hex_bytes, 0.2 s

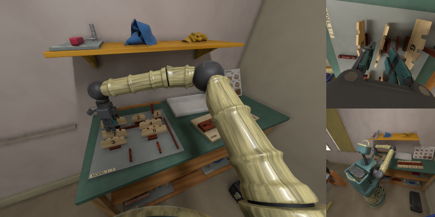R -300 457 459, 0 100 0, -11 0 99, 35. Base. Head 1 36. Camera 1485, 0 58 81, 100 0 0

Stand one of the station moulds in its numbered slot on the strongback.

8027FB80F800800800AED800800800800800
